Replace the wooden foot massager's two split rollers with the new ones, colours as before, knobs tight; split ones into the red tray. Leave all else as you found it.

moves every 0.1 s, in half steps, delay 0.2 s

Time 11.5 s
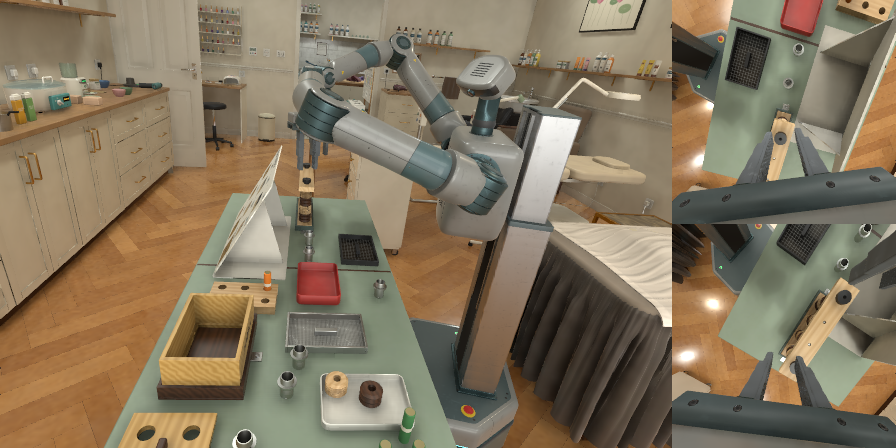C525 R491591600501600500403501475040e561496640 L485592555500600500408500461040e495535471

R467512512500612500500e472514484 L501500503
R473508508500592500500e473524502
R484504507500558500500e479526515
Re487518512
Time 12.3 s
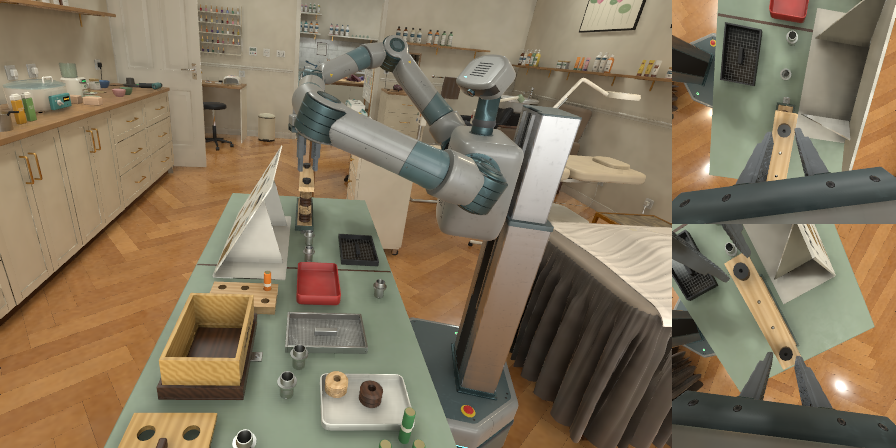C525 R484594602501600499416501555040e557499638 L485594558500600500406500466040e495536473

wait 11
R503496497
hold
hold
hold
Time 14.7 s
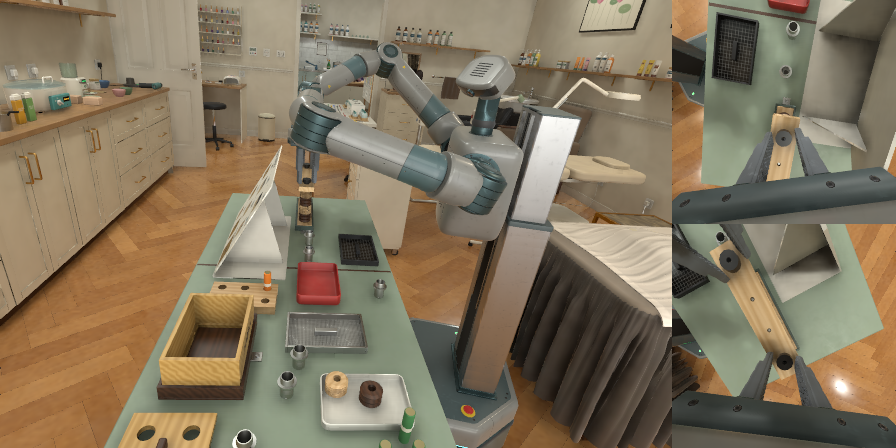C525 R483604603501600500416501554034e553505641 L485604558500600500406500466034e493541473

R502498496500492500500 L503498499502492501500
R502498496500452500493e489536532 L503498499502452501493
R503498497499408502500 L503498499502406501504
R503498497498374499500 L502498501500374500500e507476503
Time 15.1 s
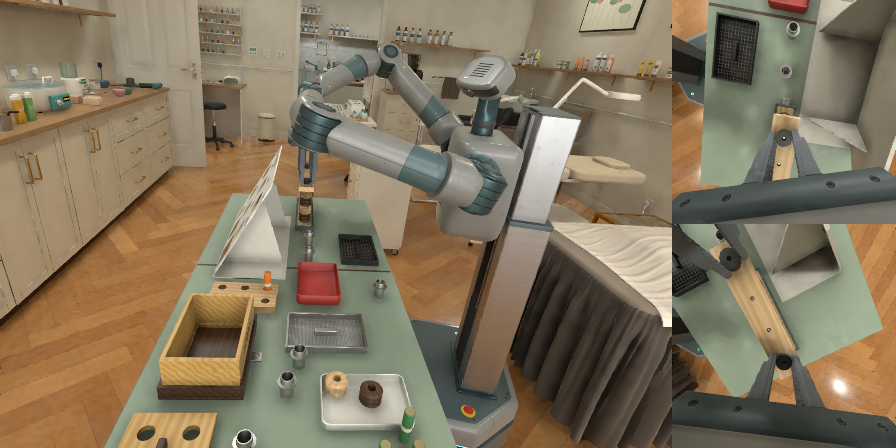C525 R483604603501600500415500552028e552506641 L485604558500600500407500463027e493541473

R503498497498362499500 L502498501500364500500
R503498497498360499500 L502498501500362500500e510470506
R503498497498360499500 L502498501500360500500
R503498497498360499500 L503498499500360500500e512466507
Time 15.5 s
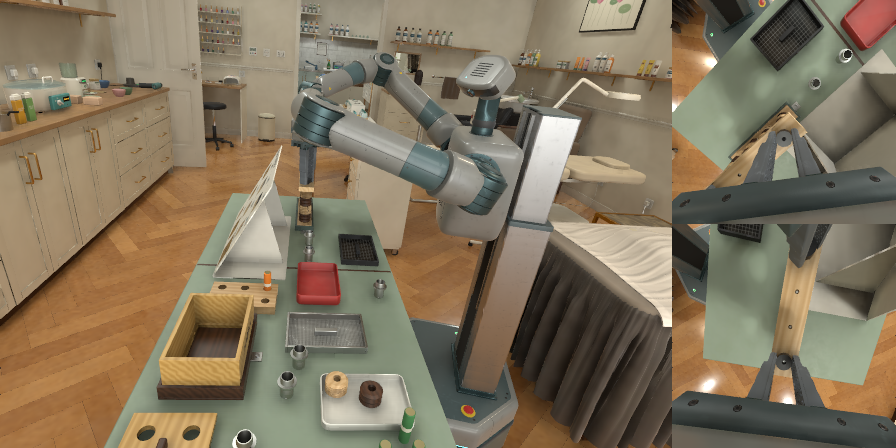C525 R483604603500600501404500471028e550516650 L485604558500600500466500406027e495536473

R503498497498360499500 L503498499500360500500
R503498497498358499500 L503498499500360500500e515464506
R503498497498356499500 L503498499500356500500
R503498497499356497500e488538514 L502498501500356500500e517462511
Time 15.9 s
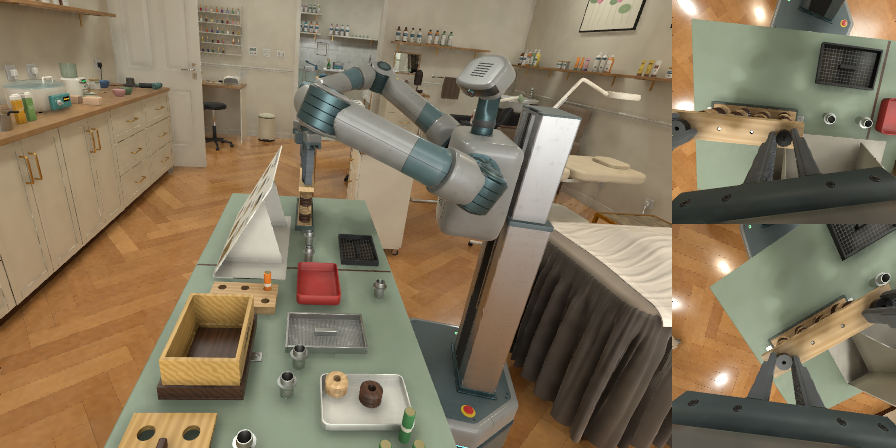C525 R483604602500600501459500409028e549523655 L485604558500600500549500413027e497530473

R505498498499356497500 L502498501500358500500
R504498500499358497500 L503498499500360500500e520460515
R504498500498360499500 L503498499500360500500
R503498499498360499500e490532509 L503498499500360500500e522460515
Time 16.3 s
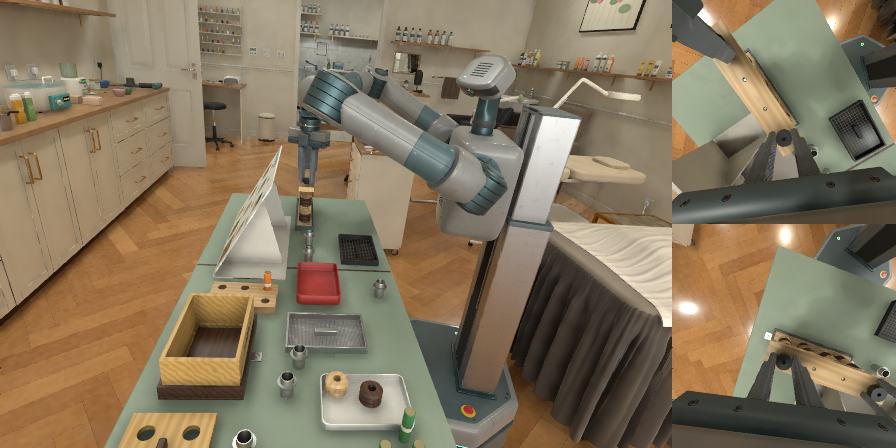C525 R483604602500600500544500410028e547529658 L485604558500600500598500481027e500523475

R503498499498360499500 L503498499500360500500
R503498499501360498500 L503498499500360500500e526458521
R503498499501362498500 L503498499500360500500
R503498499500362500500e490528503 L503498499500362500500e532456528
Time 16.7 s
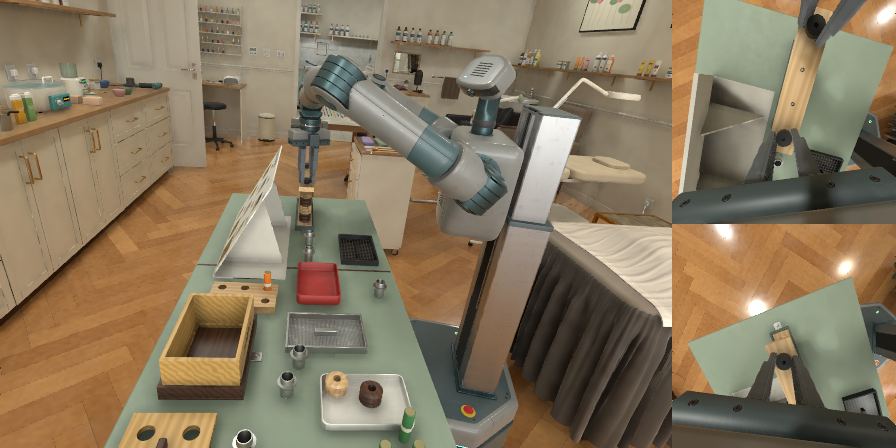C525 R483604602500600500594500465028e547533659 L485604558500600500585500553027e504517476

R503498499500366500500e493518501 L503498499500366500500
R503498499500368500500e494512500 L503498499500370500500
R503498499501368498500 L500498500500368500500
R503498499501364498500 L500498500500364500500e538458539
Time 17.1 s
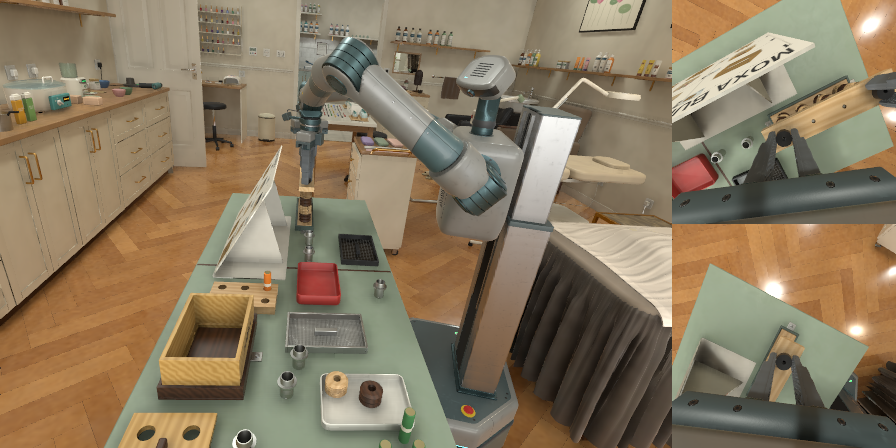C525 R483604602500600500584500554028e546538660 L485604558500600500507500600027e511507482

R503498499501362498500 L500498500500362500500
R503498499500360500500e491522501 L501498498500362500500e545458549
R503498499500360500500 L501498498499360502500
R503498499500362500500 L501498498499362502500
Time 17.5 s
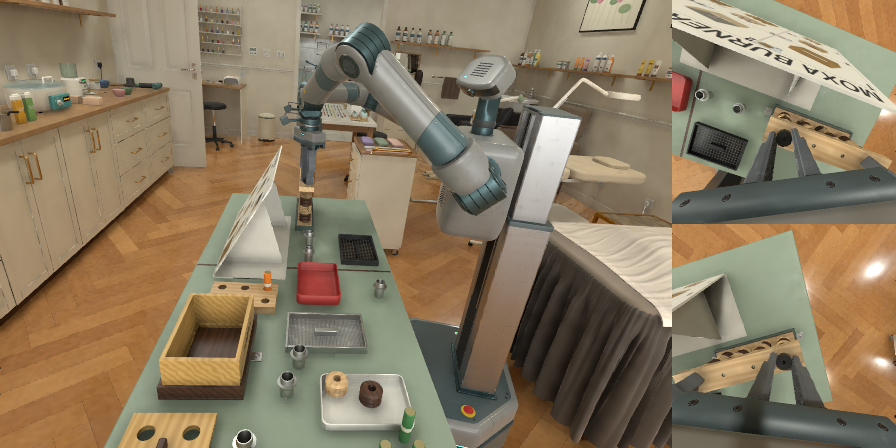C525 R483604602500600500526500596028e545541661 L485604558500600500439500579027e516501486

R501498498500420500500 L503498499499420502500e508496516
R501498498500512500500e497498497 L503500499500512500500e448548457
R502498496500590500510 L503500499500592500510e399596413
R502498496500628500508 L501498498500628500509
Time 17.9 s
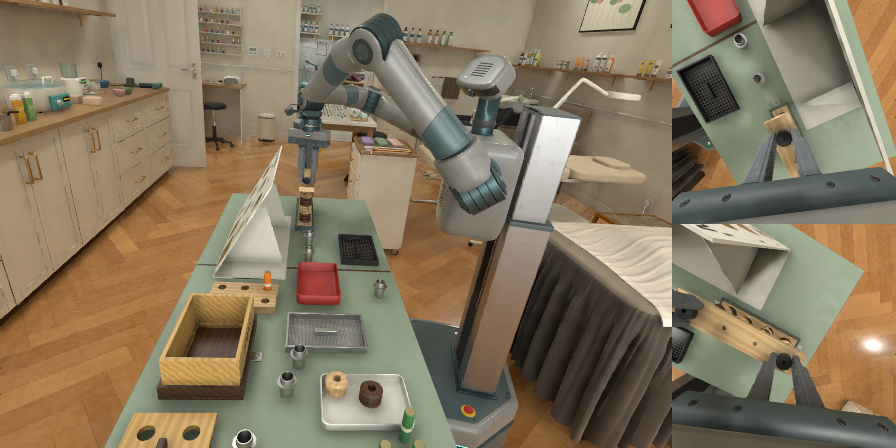C525 R483604603500600500466500594028e544544661 L485604558500600500404500529027e521496491

R501498498500638500500 L498498499502638501500
R503498499500640500500e501480492 L499496497500640500500
R503496499500640500500 L501498498500640500500
R503496499500640500500 L501498498500640500500
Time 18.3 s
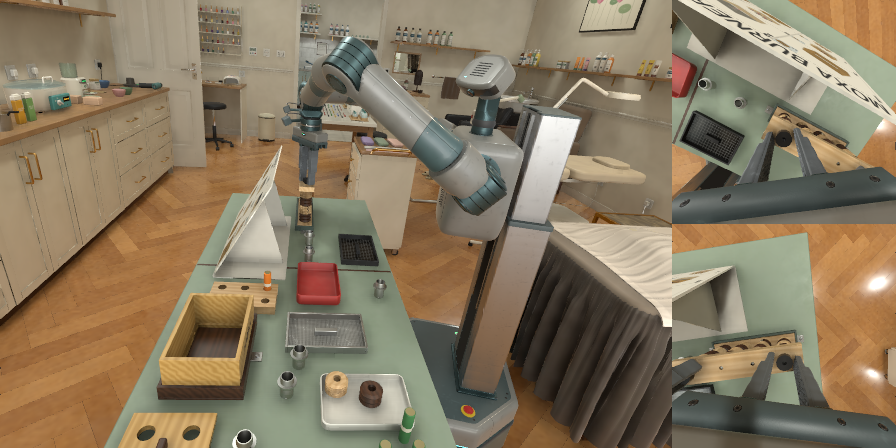C525 R483604602500600500544500590036e545540661 L485604558499600500454500589036e508511479

R501498498500640500500e503476493 L501500498500640500500e466556484
R501498498500640500500 L501500498500640500500
R503498499500640500500 L503498499498640499500e475546492
R503498499500640500500 L503498499500640500500
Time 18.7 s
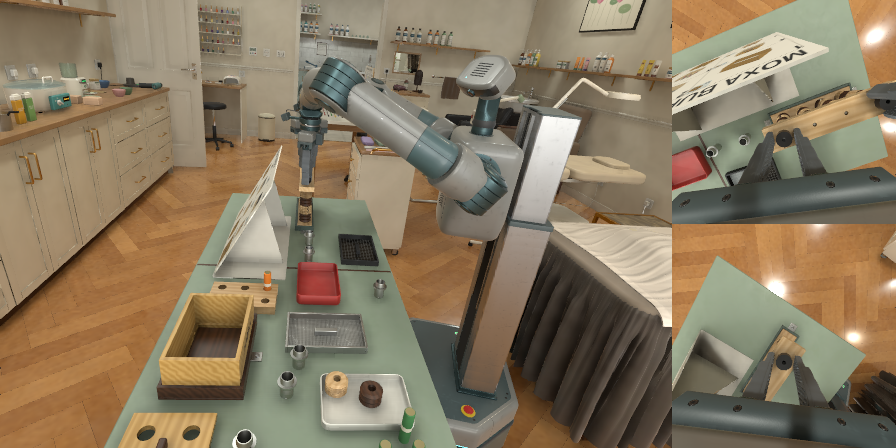C525 R483604602500600500593499536036e546537660 L485604558500600500527500596036e503518476

R503498499500638500500e505472489 L503498499500638500500e480542496
R503498499500638500500 L501498498499638502500
R503496499502634501500 L501498498499634502500
R503498499502598501500 L503500499499596502500e488530497
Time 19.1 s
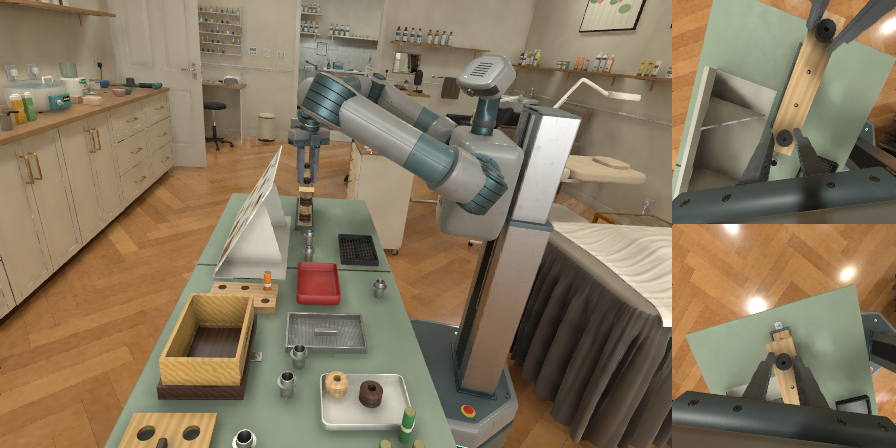C525 R483604602501600500583499444036e547531658 L485604558500600500595500533036e498528474

R501498498 L503500499500550500500
R501498498499516502500 L503500499500516500500
hold
hold
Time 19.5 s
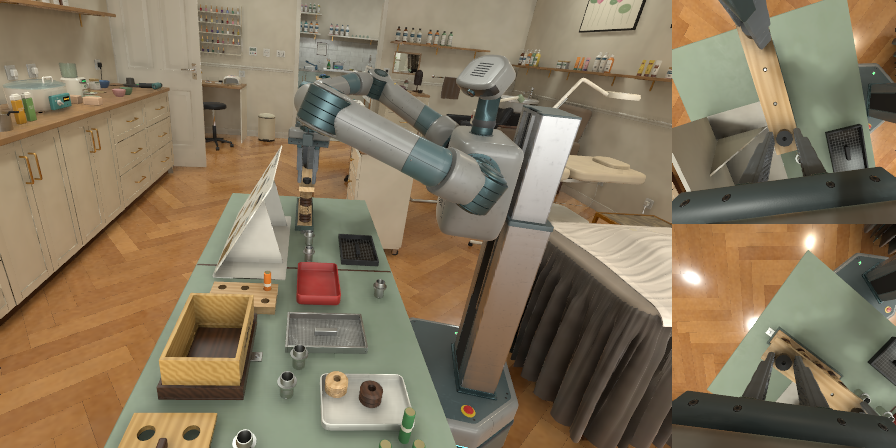C525 R483604602501600500552500414036e548528657 L485604558500600500600500490036e497531473

R503498499500546500500e499488491 L503498499500546500500
R503498499500594500500 L501498498500594500500
R501498498500630500500 L501498498500630500500e487534501
R502498496500638500500 L502498496499638502500
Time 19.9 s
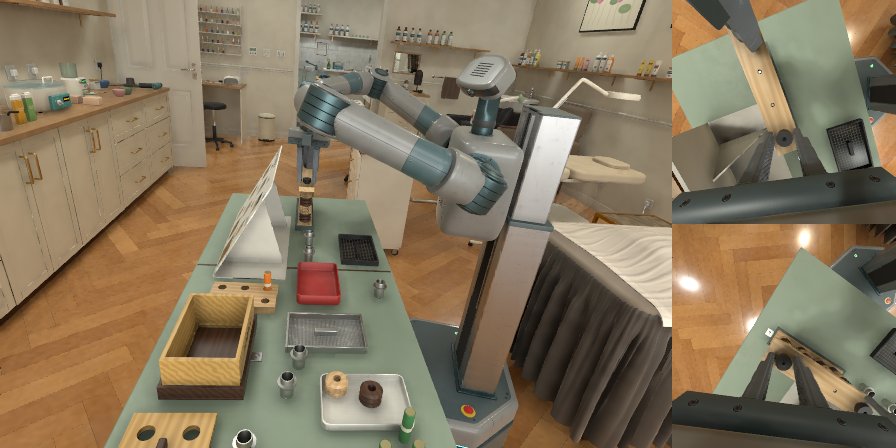C525 R483604603500600500530500405036e548526657 L485604558500600500594500467036e496533473

R501498498500640500500e504464476 L503498499499640502500
R503498499500638500500 L503498499500640500500e488536502
R503496499500638500500 L503498499500640500500
R503496499500638500500 L501498498500638500500e491530501
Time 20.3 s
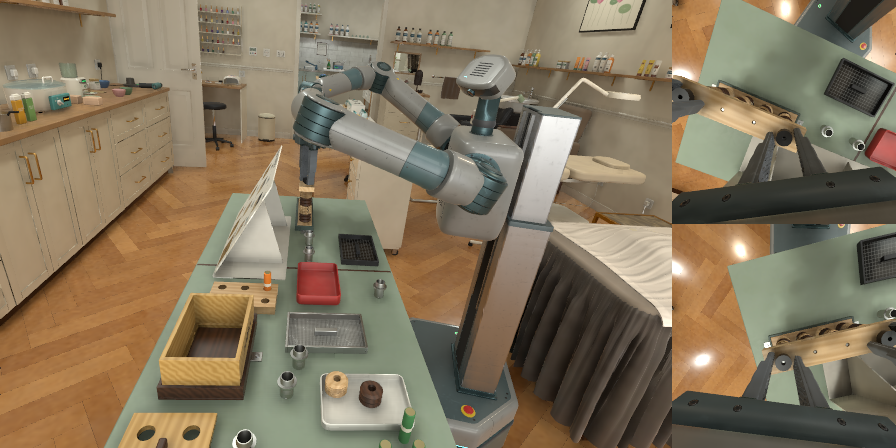C525 R483604602500600500458500409036e549522654 L485604558500600500547500412036e494537473

R503498499501640498500 L501500498500638500500
R503498499503640499500 L501500498500638500500e493526501
R501498498503640499500 L503500499500640500500
R501496498502640501500 L503498499502640501500
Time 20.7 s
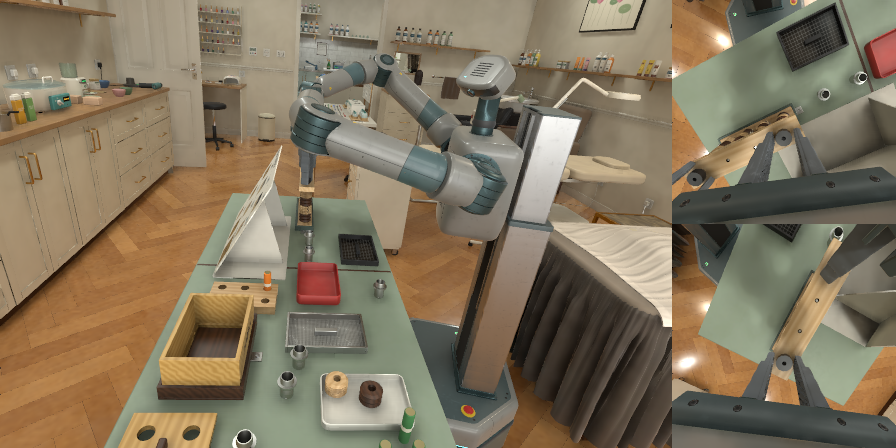C525 R483604602501600500402501483036e551513648 L485604558500600500455500411036e492544473

R503498499500596500500 L503498499500598500500
R503498499500506500500e493518512 L501498498499508502500e500500500
R503498499500422500487e488548536 L503498499500422500486e504482500
R502498501500376500500 L502498501500376500500
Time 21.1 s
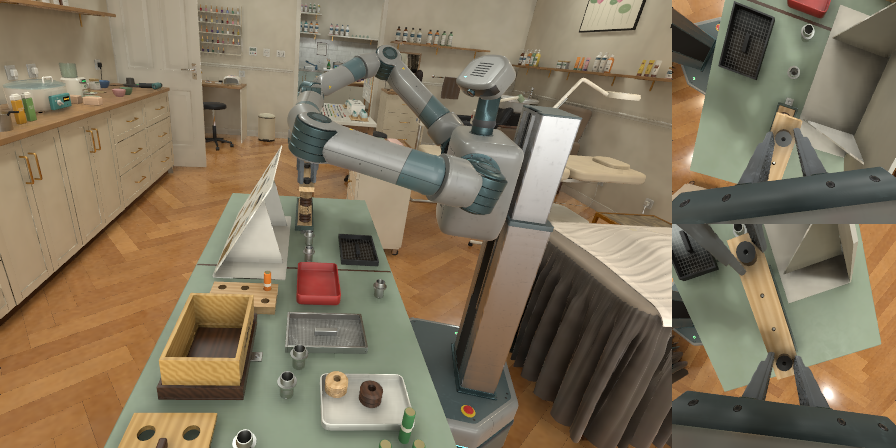C525 R483604602501600500408500539036e552508644 L485604557500600500413500451036e491547474

R502498501500364500500 L502498501500362500500
R503498499500360500500 L501498498500360500500e506476500
R503498499498360499500 L501498498500360500500
R502498501498360499492e489542521 L501498498500360500493e508470501
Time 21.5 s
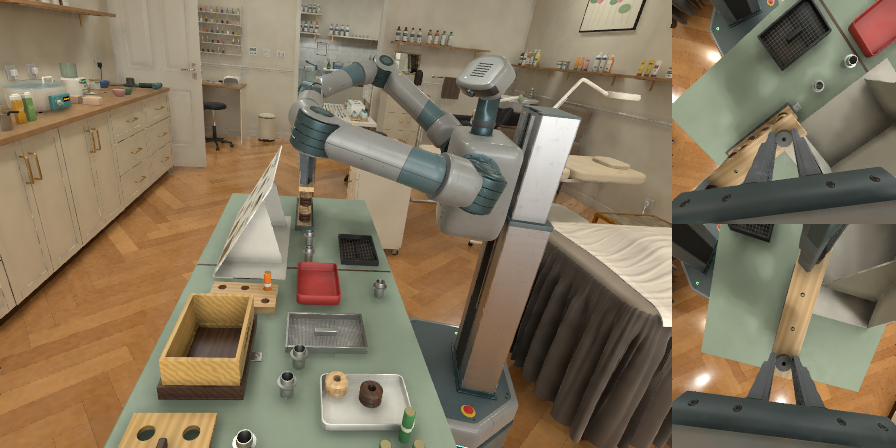C525 R483604602501600500407501463028e550517651 L485604558500600500474500403028e493543473

R502498501498360499500 L501498498500360500500
R501498498499360502500 L503498499500360500500
R501498498499360502500 L503498497500360500500e509470504
R501498498497362501500 L503498497500360500500
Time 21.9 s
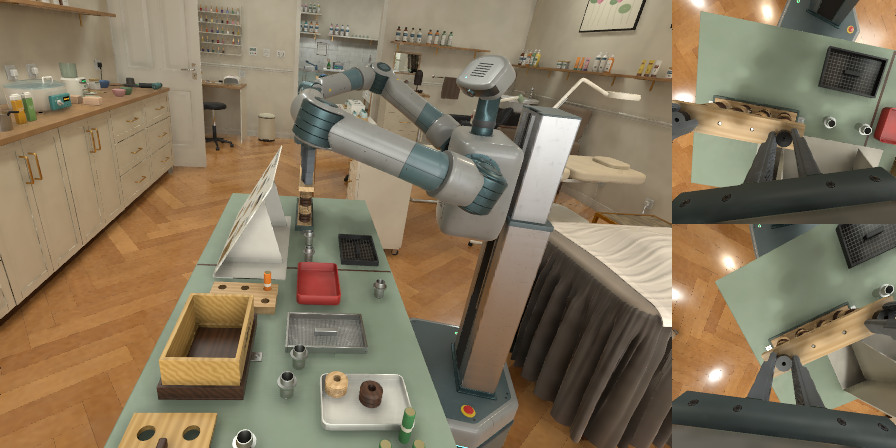C525 R483604603501600500468501405028e549524655 L485604558500600500556500417028e494538473

R501498498498362499500e489534511 L503498497500360500500e513464505
R502498496498360499500 L503498497500362500500
R502498496498360499500 L503498497500362500500e514466508
R502498496498360499500 L503496499500360500500
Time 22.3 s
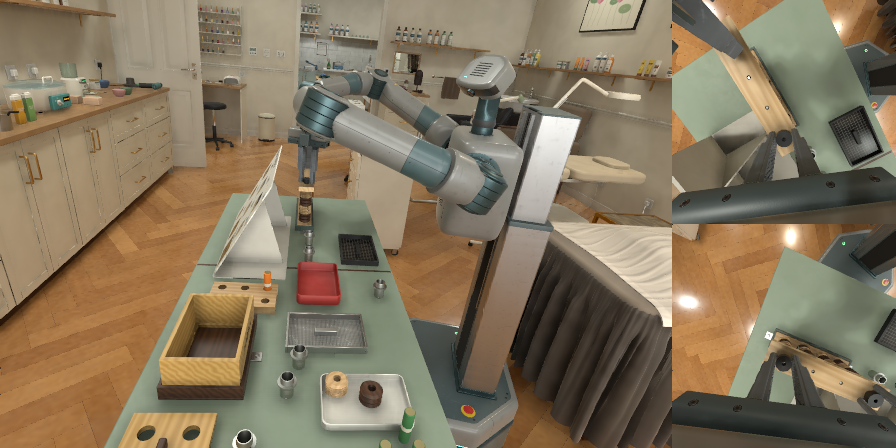C525 R483604603500600501550500413028e547530658 L485604558500600500599500488028e497531473

R503498497498360499500 L503496499500360500500e517462511
R504498495498360499500 L503496499500360500500
R504498495498360499500e490528503 L503498499500360500500e520460515
R504498495499360497500 L503498499501360498500
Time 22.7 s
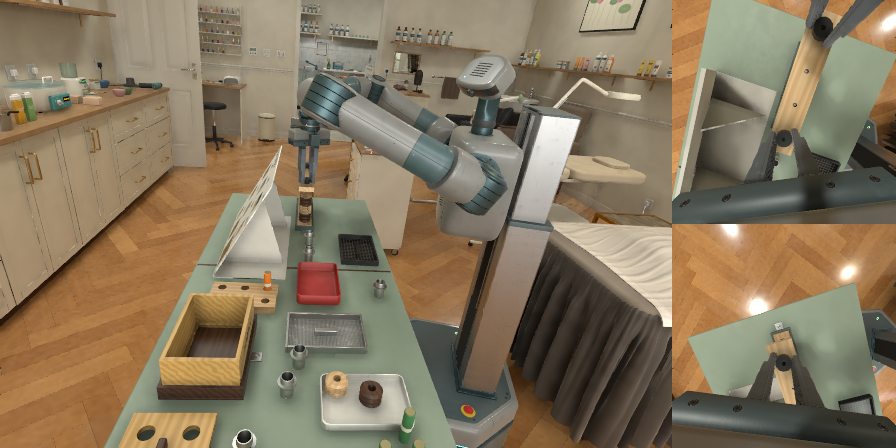C525 R483604603500600500596500470028e547534659 L485604558499600500581500559028e499526474

R504498495499360497500 L501498498503360499500e522460515
R504498495501360498500 L501496498502362501500
R504498495501360498500 L501496498502362501500e527456519
R504498495501360498500 L501496498502360501504
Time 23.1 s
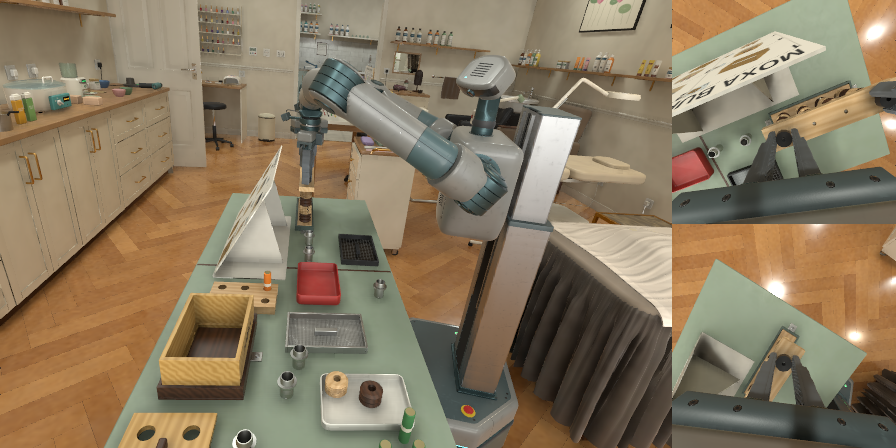C525 R483604603500600500585500553028e546539661 L485604558500600500509500600028e503519476

R506498496501360498500e490520498 L500496500500360500500e530456527
R505498498501360498500 L500496500500360500500
R505498498501360498500 L500496500500360500500e536456534
R505498498501382498500 L502496501499382502500
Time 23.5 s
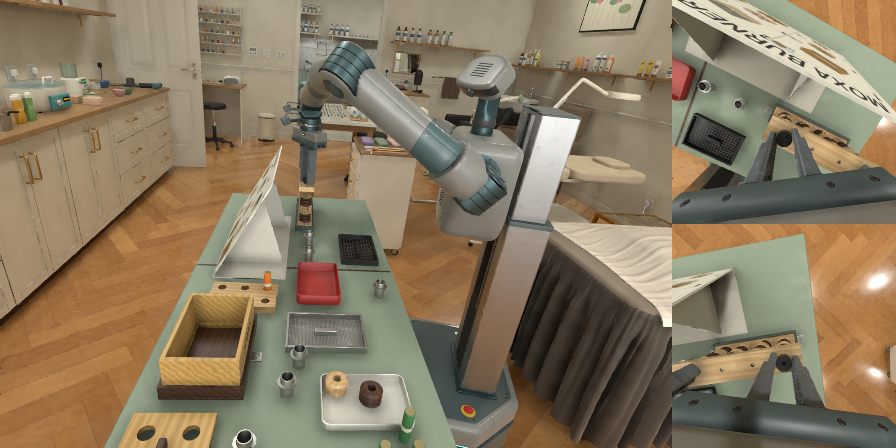C525 R483604602499600500505500600028e544544662 L485604558500600500423500564028e509508480

R505498498501466498500 L503496499499464502500
R505498498501554498510e500490496 L503498499499554502510e480522490
R504498500501614498508 L501498498500616500508
R503498499501636498500 L500498500500638500500e459554474
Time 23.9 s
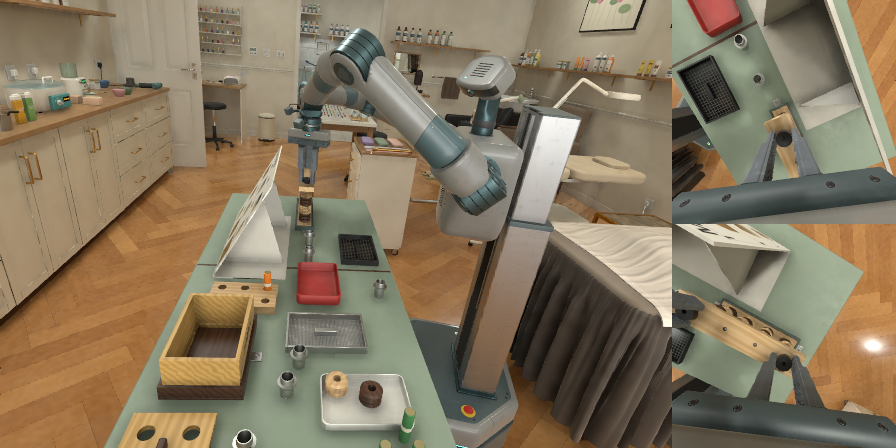C525 R483604602500600500473500596036e544546662 L485604558500600500406500535028e512505483

R503498499500640500500 L500498500500642500500
R503498499500640500500e503478493 L503498499500642500500e464554477
R503498499500640500500 L503496499500640500500
R503498497500640500500 L503498499500640500500e470550483
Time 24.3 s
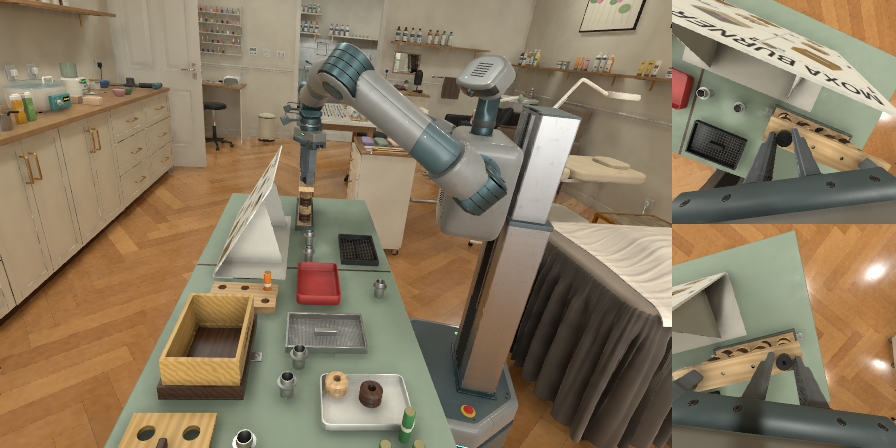C525 R483604602500600500544500590036e544543661 L485604558500600500454500589033e507511479

R502498496500640500500 L501500498500640500500
R501498498500638500500e503476493 L501500498500640500500e474548489
R501498498500610500500 L503498499500610500500
R503498499500564500500 L503498499500564500500
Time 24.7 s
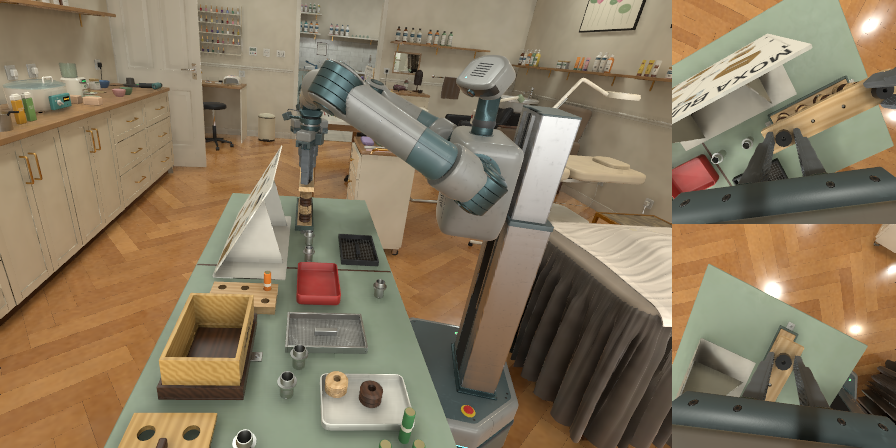C525 R483604602500600500599500515036e546537660 L485604558500600500547500588036e501522475

hold
hold
hold
R503498499500508500500 L501498498500506500500
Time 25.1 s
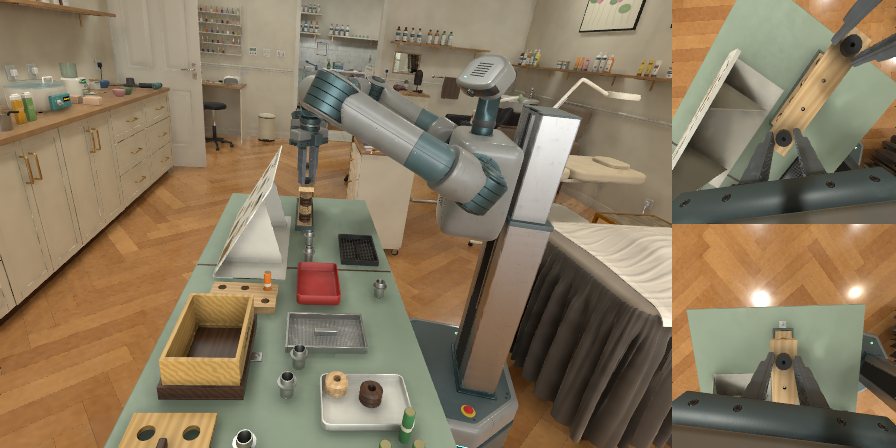C525 R483604602501600500599499487036e546535660 L485604558500600500570500571036e500524474

R501498498500546500500 L501498498500546500500
R501498498502592501500 L503498499500592500500e488528497
R501498498502624501500 L503500497500626500500
R501496498502636501500e503472486 L501498498499636502500e484538498
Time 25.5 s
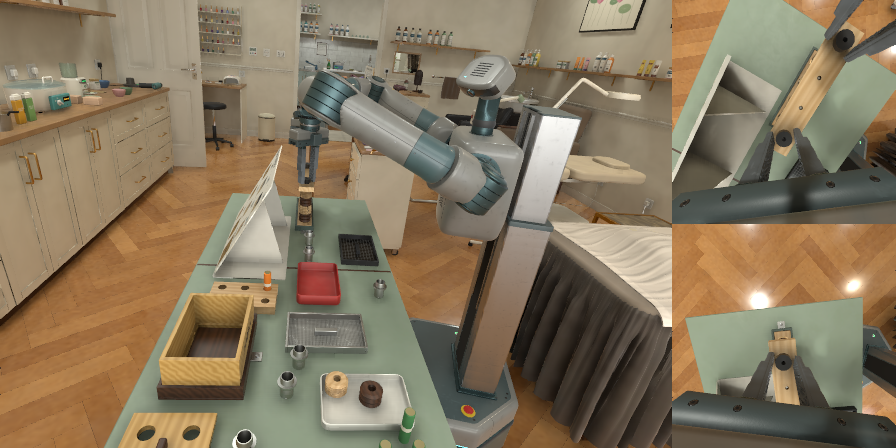C525 R483604603501600500596499472036e546535660 L485604558500600500580500560036e499525474

R503496499500640500500 L503498497499638502500
R503498499500640500500 L503498499499640502500e485536500
R503498499500640500500 L503500499500640500500
R503498499500640500500e505466483 L501498498500640500500e488534502
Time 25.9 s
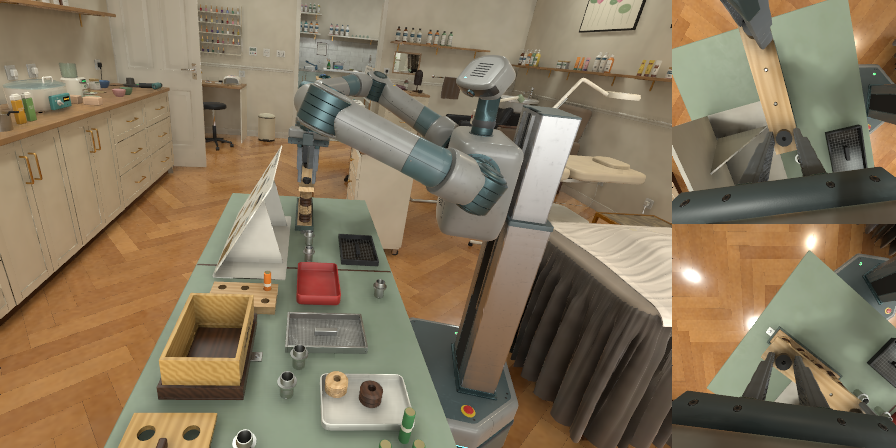C525 R483604602501600500545500410036e547531658 L485604558500600500598500482036e497531473

R501496498502640501500 L501498498500640500500
R501496498502638501500 L501498498499640502500e490530503
R501496498502638501500 L503498499499638502500
R503498499500640500500 L503498499500638500500
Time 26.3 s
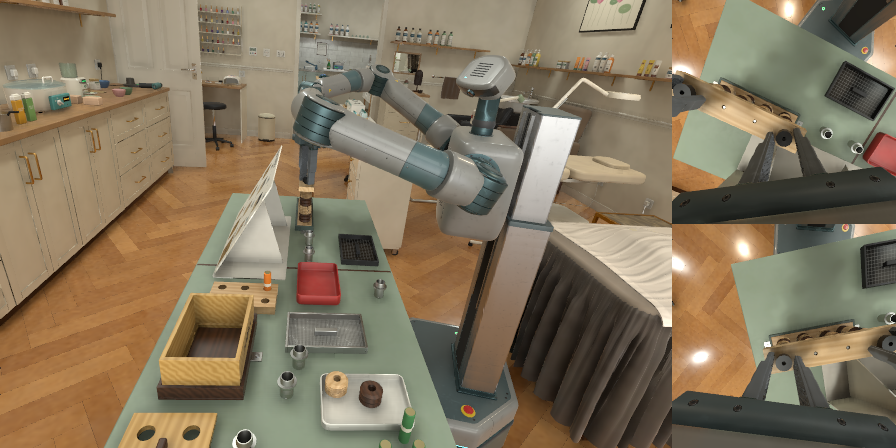C525 R483604602501600500452500412036e549523655 L485604558500600500541500409036e494539473

R503498499500640500500e504464474 L503500499500640500500e490532503
R503498499500640500500 L501500498500640500500
R503496499502638501500 L501498498499640502500
R503498499502638501500 L503498499500638500500e493526506
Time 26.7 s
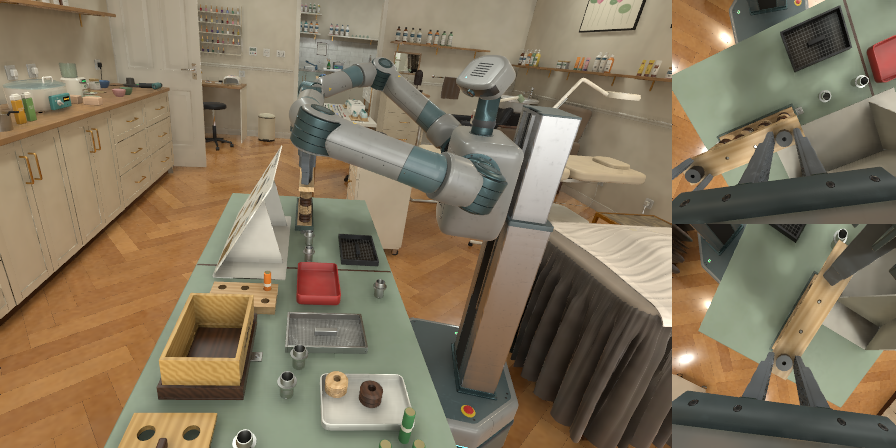C525 R483604602500600500402500479036e551516651 L485604558500600500458500409036e492544473

R501498498500610500500 L503498499500610500500
R501498498500526500500 L501498498500526500500
R503498499500440500487 L503498499500440500487e502492501
R502498501500382500500 L503498499500382500500
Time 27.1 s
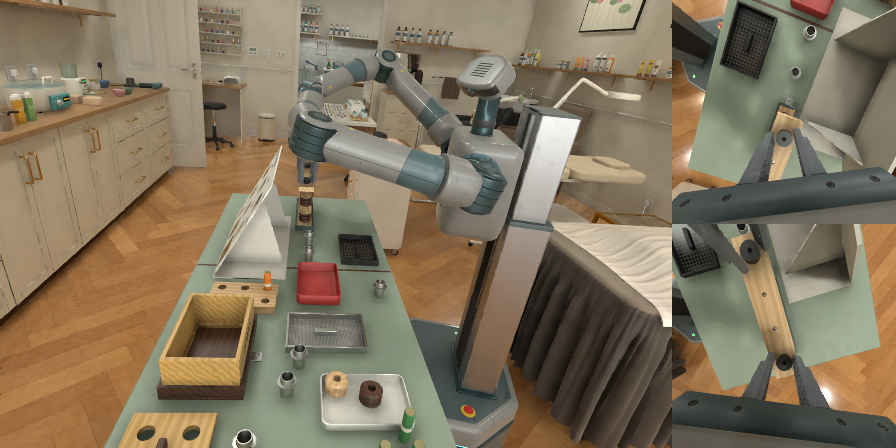C525 R483604602500600500409500541036e552511647 L485604558500600500412500452036e492547474

R504498502500364500500 L503498499500364500500e506476500
R502498501500360500500e488544525 L503498499500360500500
R502498501500360500493 L503498499500360500492
R502498501500358500504 L503498499500360500500e508472501
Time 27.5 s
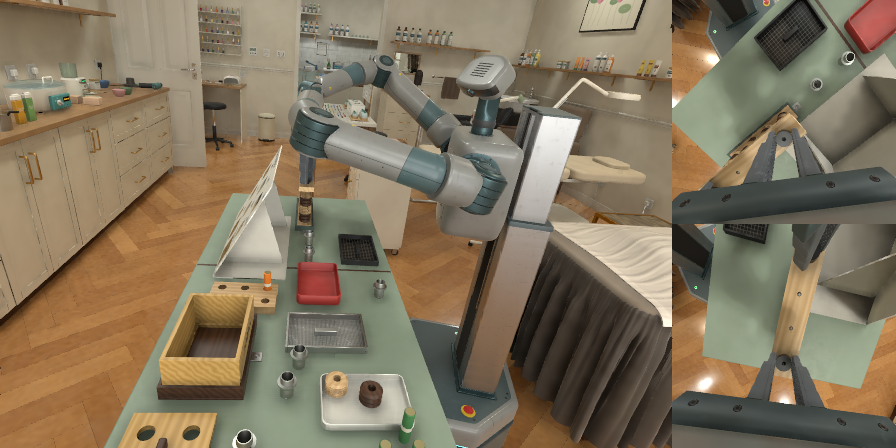C525 R483604602500600500405500467027e550517652 L485604558500600500470500405028e493543473

R502498501500360500500 L503498499500360500500
R502498501498360499500 L503498499500360500500
R501498498498360499500e488538514 L501498498500360500500e509472504
R501498498498360499500 L501498498500360500500
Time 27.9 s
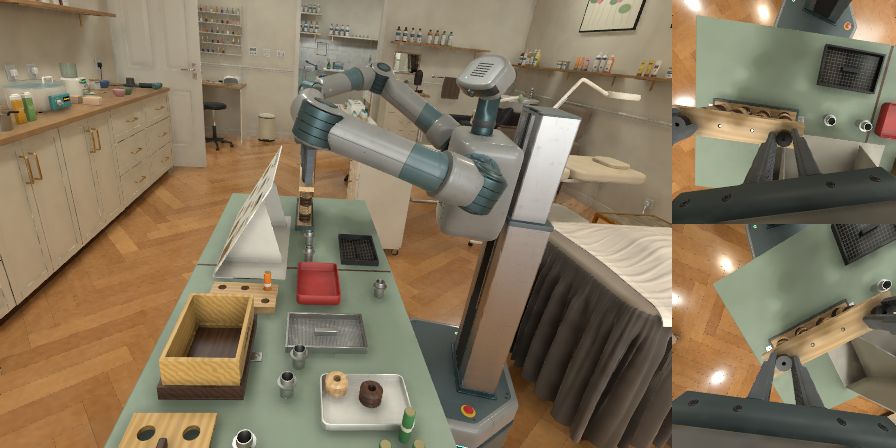C525 R483604602500600500454500411027e549522655 L485604558500600500543500410028e494539473

R501498498498362499500 L503498499500360500500e512466507
R502498496498362499500 L503498497500360500500
R502498496498360499500e490534509 L503498497500360500500e513466505
R502498496498360499500 L503498497500362500500
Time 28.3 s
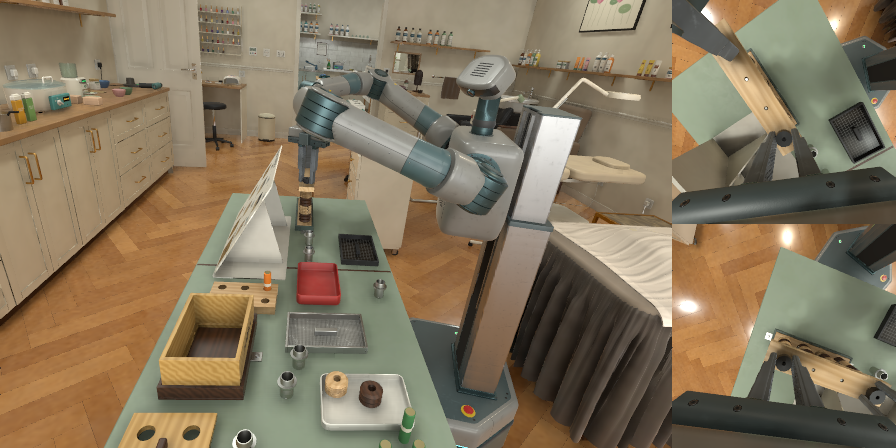C525 R483604603500600501546500411027e547530658 L485604558500600500599500484028e496532473

R504498495498360499500 L503498499500362500500e516464509
R504498495498360499500 L503498499500360500500
R504498495498360499500e490530504 L503498499500360500500e519462512
R504498495498360499500 L503498499502360501500
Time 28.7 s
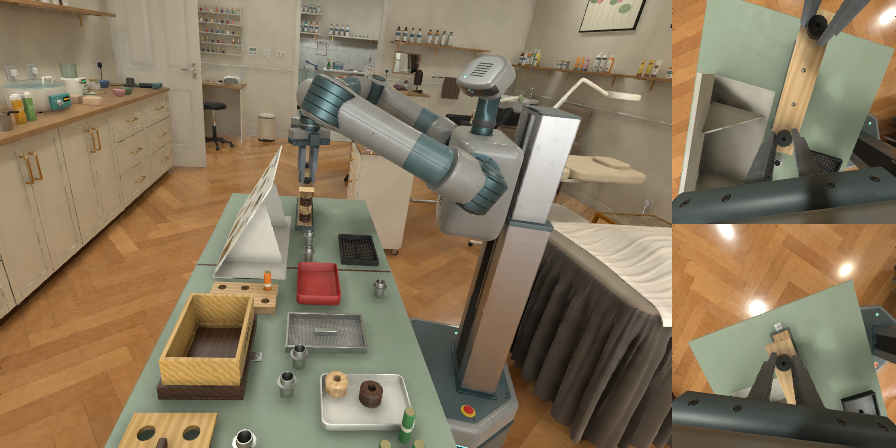C525 R483604603500600501594500466027e546534659 L485604558500600500584500555028e498527474

R504498495499360497500 L501498498502360501500e521460513
R504498495499360497500 L501498498502360501500
R504498495499360497500e489524500 L501498498502360501500e525458519
R504498495501360498500 L503498499502362501500
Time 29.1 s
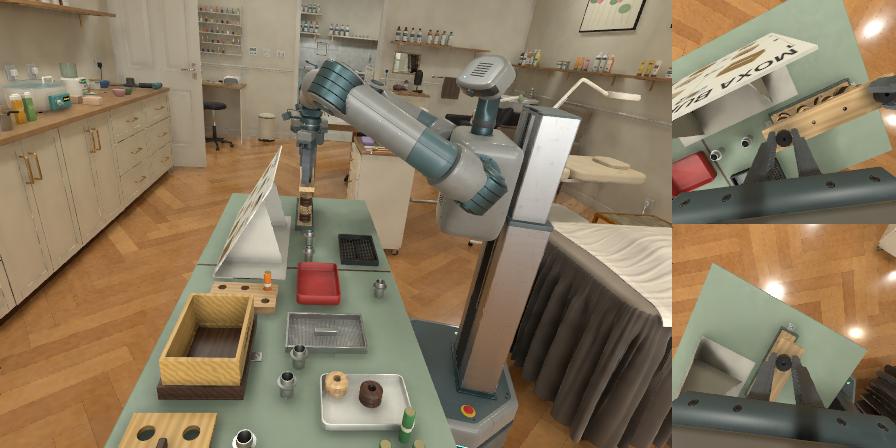C525 R483604603500600500587500549027e546539661 L485604558500600500513500599028e502520476

R504498495501360498500 L503498499502362501500e531456524
R506498496501360498500 L501498498502360501500
R505498498501360498500e490522498 L500498500502360501500e535456531
R505498498501370498500 L500498500500370500500
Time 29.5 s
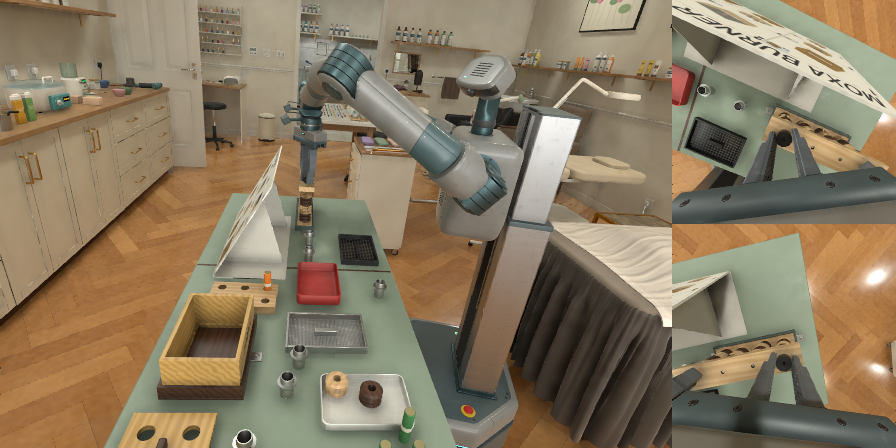C525 R483604603500600500520500598027e544543661 L485604558500600500434500575028e507512479

R505498498501446498500 L500498500500446500500
R505498498501538498510 L500498500500538500510e485518494
R504498500501606498509 L501498498500608500508
R505498498501634498500e502478494 L501498498500634500500e462550476
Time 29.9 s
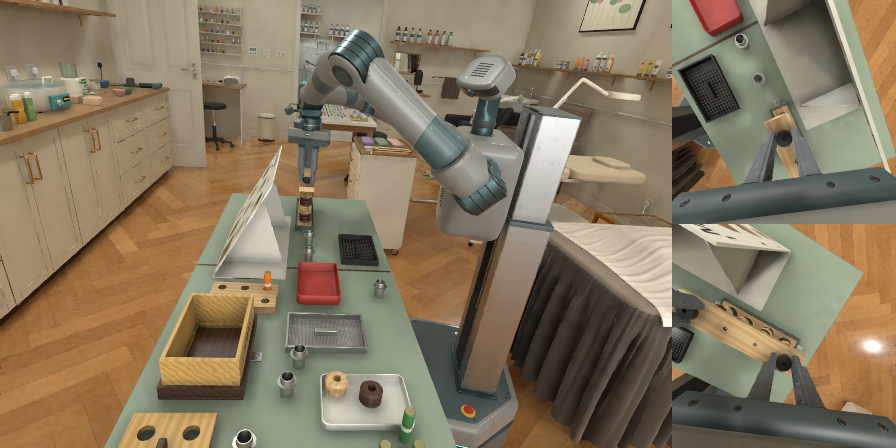C525 R483604602500600500463500593027e543546662 L485604558500600500403500526028e513505483

R505498498501640498500 L502498496500640500500
R505498498501640498500 L503498499500640500500e464552481
R503498499500612500500 L503498499500610500500
R501498498500564500500 L501500498500564500500
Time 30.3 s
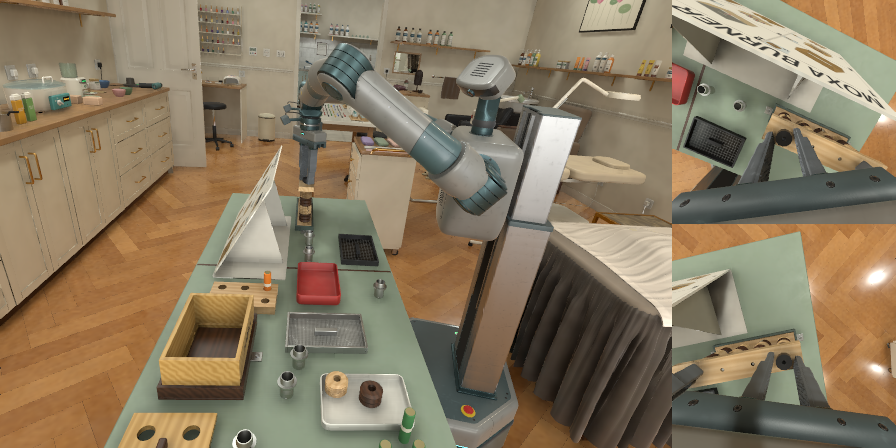C525 R483604602500600500540500592036e544543661 L485604558500600500451500587036e507512479

R501498498
hold
L503498499
R503498499500500500500
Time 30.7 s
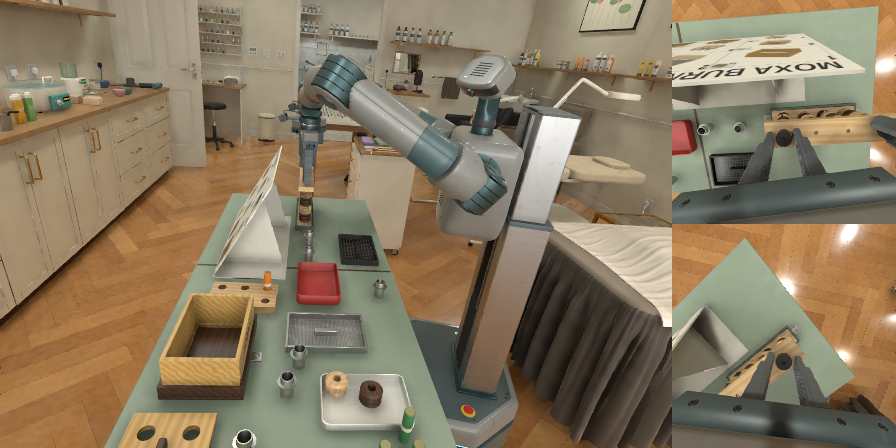C525 R483604602500600500572500570036e545541661 L485604558500600500488500599036e504517477

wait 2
R501498498500548500500 L503498499500548500500
R501498498500594500500e502484494 L503498499500594500500e481534492
R501498498500630500500 L501500498500628500500
R503498499502638501500 L501498498501636503500e478544491
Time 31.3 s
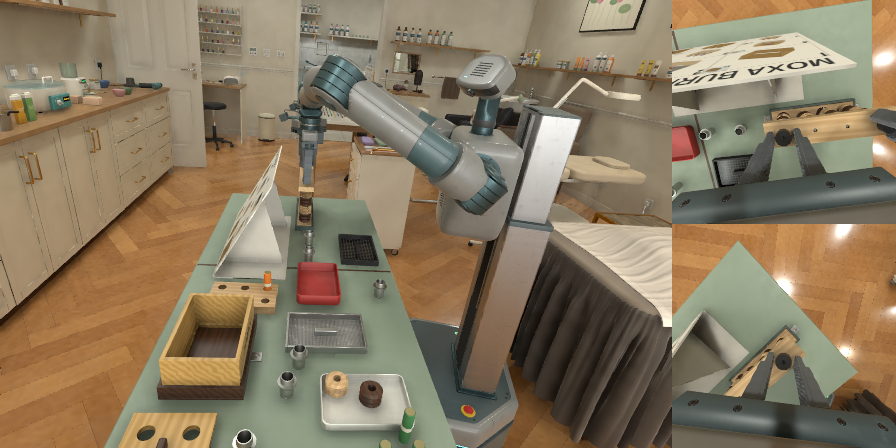C525 R483604603501600500581500558036e545541661 L485604558500600500502500600036e503517476

R503498497502640501500 L501498498499640502500
R503498497500638500500e504474491 L503498497499640502500e481542494
R501498498499638502500 L501498498500640500500
R501498498500640500500 L501500498500640500500e484538498
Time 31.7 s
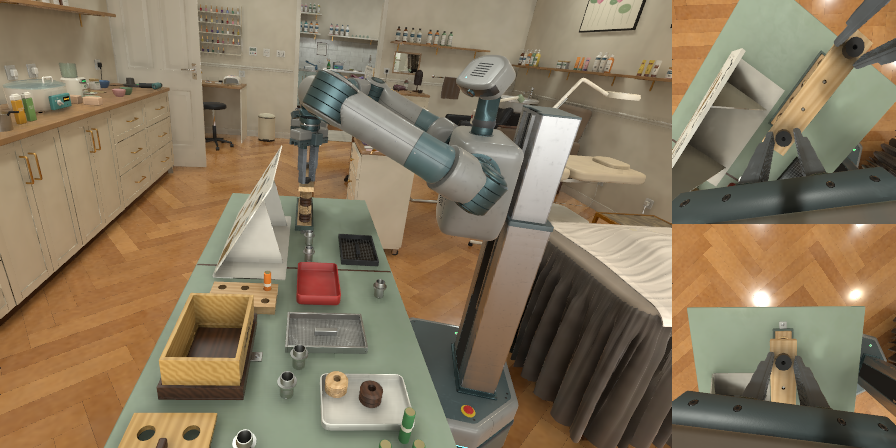C525 R483604602501600500598499479036e546536660 L485604558499600500575500566036e499525474

R501498498500640500500 L503500499500640500500
R503498499500640500500e503470486 L503498499499640502500
R503496499502640501500 L503498499500638500500
R503496499502640501500 L501498498499638502500e488532502
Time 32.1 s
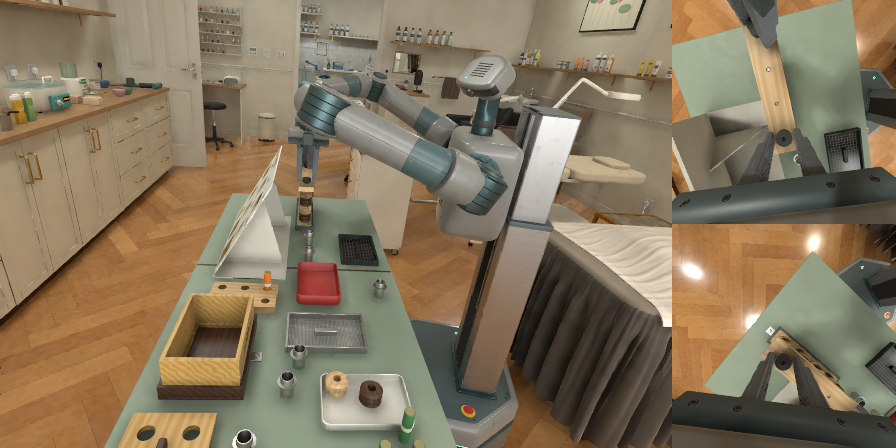C525 R483604602501600500539499408036e547530658 L485604558500600500597500475036e496533473

R503496499502638501500 L502500496500638500500
R503498499500638500500e504468480 L501500498499640502500
R503498499500640500500 L503498499500640500500
R501498498500640500500 L503498499500640500500e491530507
